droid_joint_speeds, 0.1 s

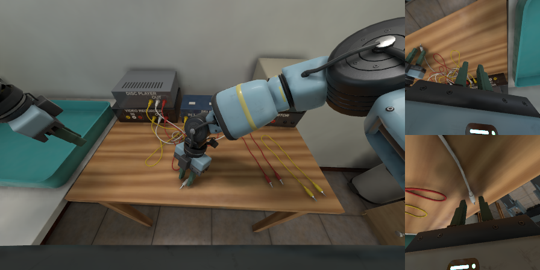R joints 136 2 -128 94 -41 45 99, 396 57 29, -32 26 -91, -63 -78 0, 28. L joints 127 77 -81 124 98 -89 13, 431 336 204, 20 -14 -97, 57 82 0, 21. Torso joints 382. Base. Head 0 49. Camera 201 0 482, 66 0 -75, 0 -100 0

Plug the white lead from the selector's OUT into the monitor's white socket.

[-0.08, -0.03, -0.04, -0.05, -0.03, -0.04, -0.02, 0.74, 0.00, 0.00, 0.00, 0.00, 0.00, 0.00, 0.00, 0.81, 0.000, 0.000, 0.000, 0.00, 0.00, 0.00]
